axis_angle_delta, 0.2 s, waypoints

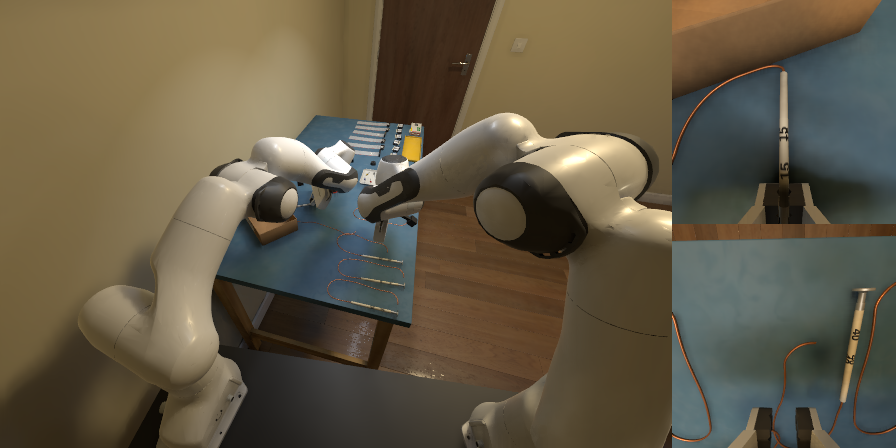R 578 -54 872, 0 0 -100, -99 14 0, 18. L 757 238 826, -18 50 -85, 94 35 0, 7. Camera -82 12 1519, 71 11 -69, 15 -99 0

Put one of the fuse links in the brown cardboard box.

right position: 0.0 0.1 0.0; rotation: -0.71 -0.64 0.28 0.1
left position: 0.0 0.0 0.0; rotation: -0.92 -0.35 -0.16 0.1; gripper: 2.6
